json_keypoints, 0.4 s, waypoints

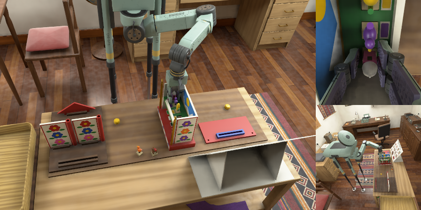R 589 148 888, -1 0 -100, 7 -100 0, 27. Base. Camera 1439 -100 1782, -66 14 -74, 15 99 5
{"arm": {"points": [590.3, 148.0, 1008.4, 587.7, 171.9, 888.5, 591.1, 124.7, 888.3]}, "base": [0.0, 0.0, 0.000]}

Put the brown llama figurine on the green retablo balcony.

{"arm": {"points": [599.5, 142.6, 1062.1, 598.3, 166.7, 942.2, 599.1, 119.3, 942.0]}, "base": [0.0, 0.1, 0.000]}
